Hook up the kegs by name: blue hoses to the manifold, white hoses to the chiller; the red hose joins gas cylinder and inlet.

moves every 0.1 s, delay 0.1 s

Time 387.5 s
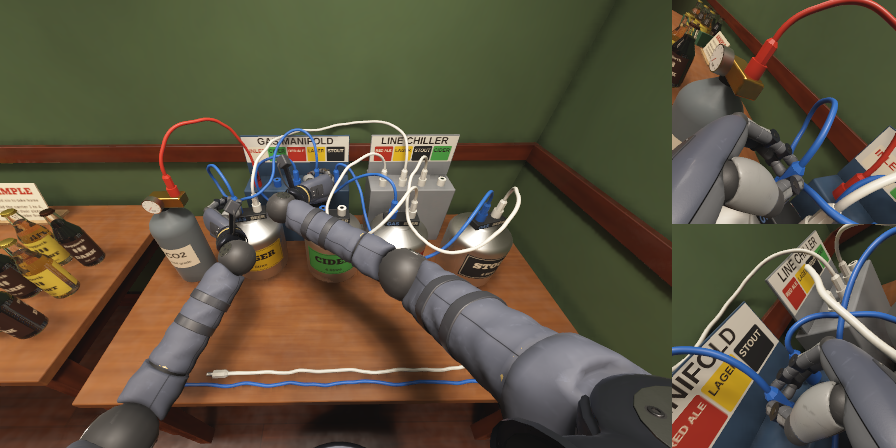C543 R486603417481527594598499520010t519536622i523562626m507560625r490543556l478542551e532595319 L432606385513525596598510484009t521463623i524437626m506441625r490457556l478458551e423621263

L501495500
hold
hold
R499500500t505543473i496470486 L500498500
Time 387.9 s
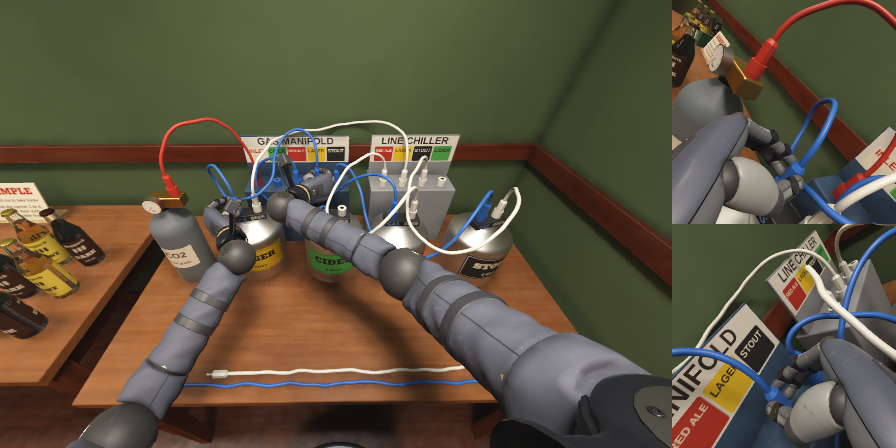C543 R486603417481527594598499520010t519536622i523562626m507560625r490543556l478542551e533595318 L432607385513525596598510484009t521463623i523437626m506441625r490457556l478458551e423621263

R499502501 L500500499
R499503501 L500501499
R498504501
hold
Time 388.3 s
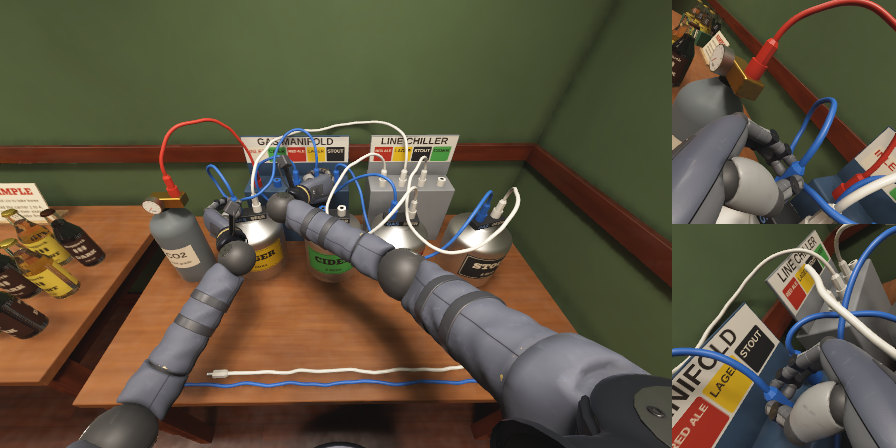C543 R486603417481526595598499519010t520536623i524562627m507560624r490543556l478542551e532595319 L432607385513524596598510484009t521463623i523437626m506440625r490457556l478458551e423621263

hold
R498506501
R498507502
hold
R498507501
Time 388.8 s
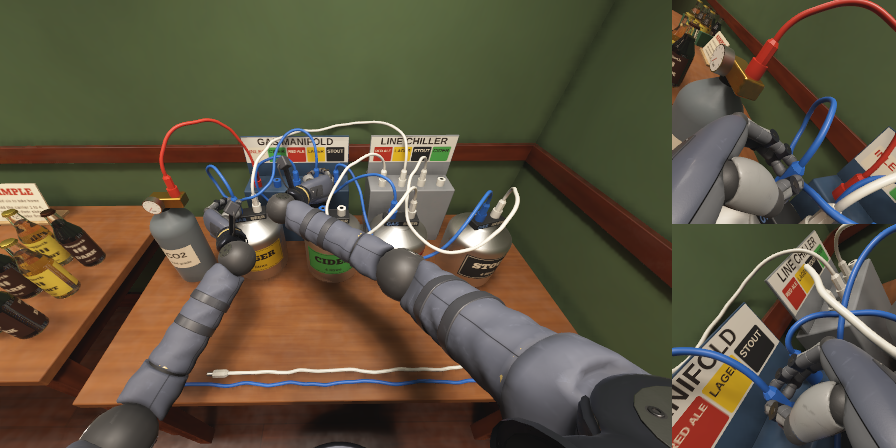C543 R486603418482526595598499519010t520536623i524562627m507560624r490543556l478542551e531595319 L432607385513524596598510484009t521463623i523437626m507440625r490457556l478458551e423621264

R497507501
hold
hold
R498506501501500498500
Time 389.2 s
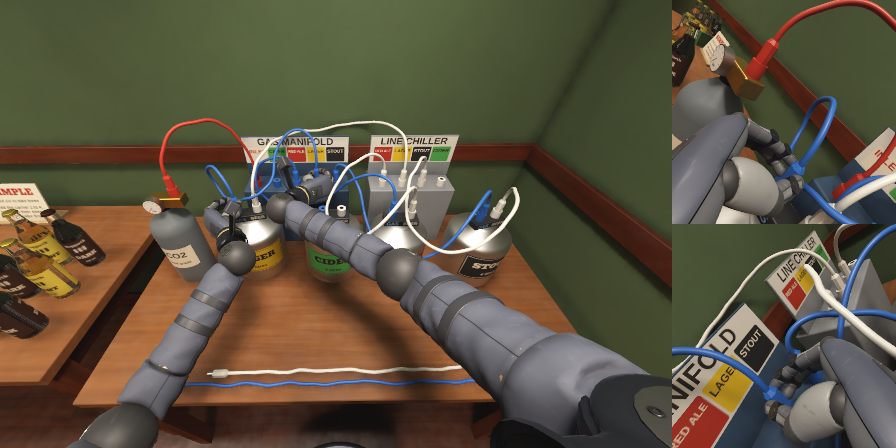C543 R486603418482526595598499519010t520536623i524562627m507560624r490543556l478542551e531595319 L431607385513524596598510484009t521463623i523437626m507440625r490457556l478458551e422621264

R498506500502500496500
R497509500
R497512501
R496513502
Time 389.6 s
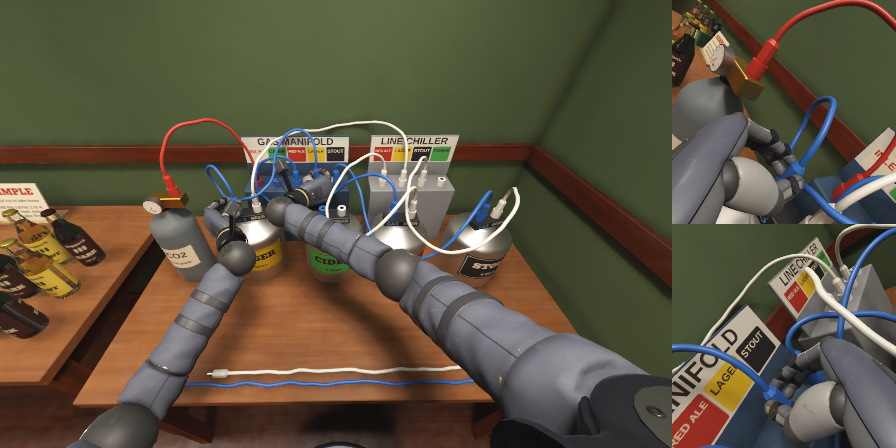C543 R485604417483524596598495519010t521536623i524562627m507560624r490543556l478542551e530595319 L432607385513524596598510484009t521463623i523437626m507440625r490457556l478458551e423621264

R496514502
R496514502 Lt504456471m498525485
hold
hold
R496513502499499499500
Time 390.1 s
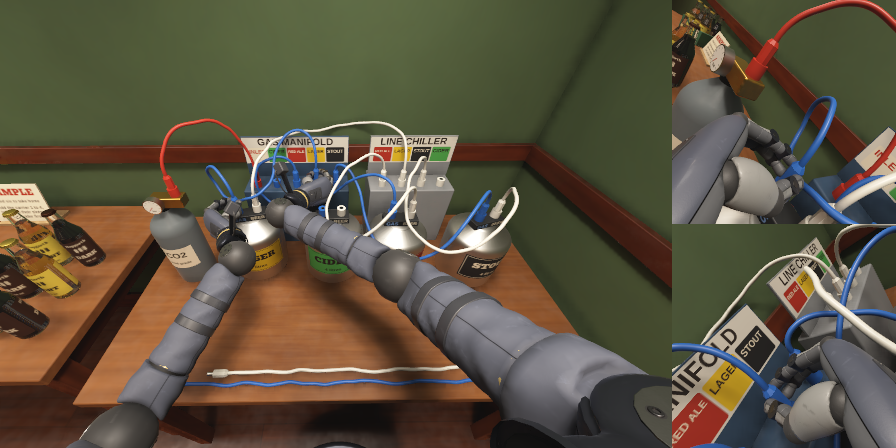C543 R485604418483523596598495518010t522537622i525563627m507560625r490543556l478542551e529595319 L431607385513524596598510484009t521463623i523437626m506440626r490457556l478458551e422621264

R495513501500499498500
R495515502
R495518502
R496520502e496499499
